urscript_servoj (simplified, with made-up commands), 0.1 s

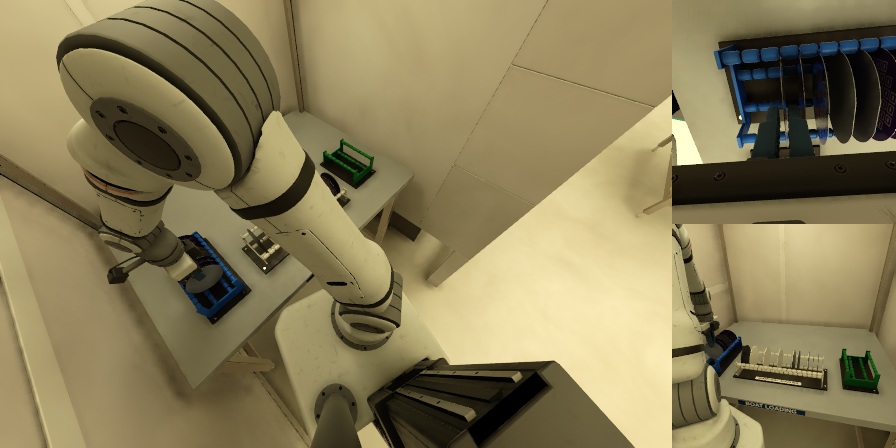R joints -50 20 119 0 41 -59, 341 340 118, 0 0 -100, 94 33 0, 8. Torso joints 484. Camera -14 118 682, 48 -25 -84, -46 -89 0
servoj([-0.8804, 0.3478, 2.0851, 0.0026, 0.7101, -1.0340])
rq_move(236)
set_torso([0.484])

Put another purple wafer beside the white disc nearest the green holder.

servoj([-0.8804, 0.3472, 2.0835, 0.0027, 0.7124, -1.0340])
rq_move(255)
